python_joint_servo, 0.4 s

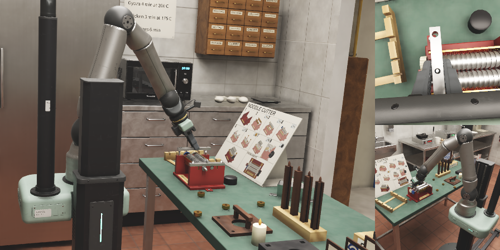R joints 78 9 9 134 -67 15 -94, 158 -440 974, -2 -54 -84, -100 4 -1, 16. Torso joints 509. Camera -1562 329 1407, 90 -38 -18, -38 -92 7
arm.servo_j([1.359, 0.161, 0.164, 2.344, -1.170, 0.260, -1.637])
arm.gripper.move(0.016)
torso.move(0.509)

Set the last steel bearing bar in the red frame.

arm.servo_j([1.319, 0.168, 0.152, 2.341, -1.244, 0.281, -1.542])
arm.gripper.move(0.000)
